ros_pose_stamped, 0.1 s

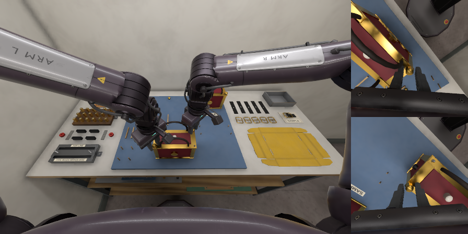R 436 -76 142, 0 0 -100, -71 70 0, 24. L 359 86 142, 0 -1 -100, -71 71 0, 24. Base. Head 0 50. Camera 133 0 587, 64 0 -77, 0 -100 0
right_pose: {position: {x: 0.4357, y: -0.0764, z: 0.1417}, orientation: {x: 0.385, y: -0.923, z: 0.001, w: 0.003}}
right_gripper: {position: 0.0239}
left_pose: {position: {x: 0.3593, y: 0.0863, z: 0.1418}, orientation: {x: 0.384, y: -0.923, z: 0.002, w: 0.003}}
left_gripper: {position: 0.0244}
base: {forward: 0.0000, left: 0.0000, turn_left: 0.000}
head: {pan: 0.001, tilt: 0.872}

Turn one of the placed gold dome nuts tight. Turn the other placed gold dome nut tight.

right_pose: {position: {x: 0.4353, y: -0.0764, z: 0.1425}, orientation: {x: 0.441, y: -0.898, z: 0.002, w: -0.001}}
right_gripper: {position: 0.0323}
left_pose: {position: {x: 0.3591, y: 0.0864, z: 0.1426}, orientation: {x: 0.440, y: -0.898, z: 0.002, w: 0.003}}
left_gripper: {position: 0.0314}
base: {forward: 0.0000, left: 0.0001, turn_left: 0.000}
